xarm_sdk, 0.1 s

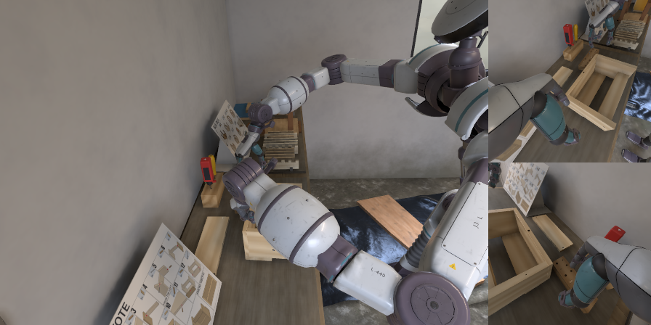R 695 -223 992, -23 13 -97, 85 50 -14, 41, tips 22 16 153, 21 101 154, 9 54 93. L 629 195 1063, -42 -9 -90, -73 62 28, 41, tips 21 -16 153, 22 -101 155, 8 -54 93. Base. Camera 536 945 1704, 14 -86 -49, -99 -11 -9
right.set_servo_cartesian([694.8, -222.8, 992.1, -172.0, -13.0, 118.8])
right.set_gripper_position(295)
right.move_thumb(21.7, 15.5, 153.0)
right.move_index(21.3, 100.6, 154.5)
right.move_middle(8.7, 54.0, 92.5)
left.set_servo_cartesian([628.6, 195.0, 1062.7, 162.8, -18.7, -124.4])
left.set_gripper_position(296)
left.move_thumb(21.4, -15.5, 153.3)
left.move_index(21.7, -100.6, 155.0)
left.move_middle(8.4, -54.1, 92.7)
base.move(0.0, 0.0, 0.0)

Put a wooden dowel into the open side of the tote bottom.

right.set_servo_cartesian([720.9, -226.5, 992.4, -182.5, -6.2, 128.1])
right.set_gripper_position(293)
right.move_thumb(21.6, 16.0, 153.6)
right.move_middle(7.9, 54.0, 92.7)
left.set_servo_cartesian([633.1, 195.3, 1075.6, 171.1, -12.4, -136.1])
left.move_thumb(21.5, -15.6, 153.2)
left.move_index(22.2, -100.6, 155.0)
left.move_middle(9.2, -54.1, 92.8)
